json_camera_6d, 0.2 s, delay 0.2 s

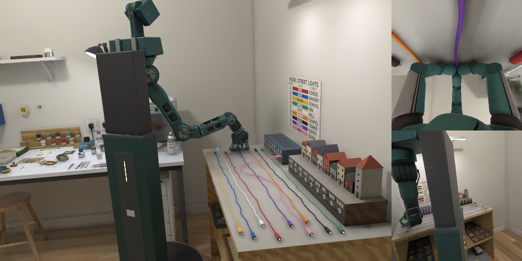R 249 109 1881, 1 65 76, -91 -31 28, 4, tips 0 -11 137, 10 6 137, -8 4 134. Base. Camera 572, -7 -97 -24
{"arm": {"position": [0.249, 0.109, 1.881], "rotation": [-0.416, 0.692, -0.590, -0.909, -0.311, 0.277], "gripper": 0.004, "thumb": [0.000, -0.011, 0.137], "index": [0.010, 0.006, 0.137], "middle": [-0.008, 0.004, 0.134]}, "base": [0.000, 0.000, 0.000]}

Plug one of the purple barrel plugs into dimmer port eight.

{"arm": {"position": [0.248, 0.102, 1.879], "rotation": [-0.414, 0.694, -0.589, -0.910, -0.309, 0.275], "gripper": 0.000, "thumb": [0.000, -0.004, 0.132], "index": [0.000, 0.000, 0.129], "middle": [0.000, 0.000, 0.130]}, "base": [0.000, 0.000, 0.000]}
